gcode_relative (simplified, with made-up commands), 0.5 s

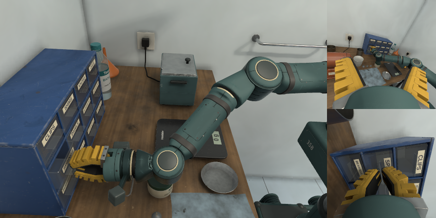R 852 95 125, 100 0 -5, 5 0 100, 1. L 338 347 362, 85 -52 -7, -50 -84 21, 87. Camera 673 406 525, 0 -80 -61, -100 -3 4

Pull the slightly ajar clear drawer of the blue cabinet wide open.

T1 G91 G1 X-9.1 Y-0.3 Z-0.3 A0.0 B0.0 C0.0 S0.0
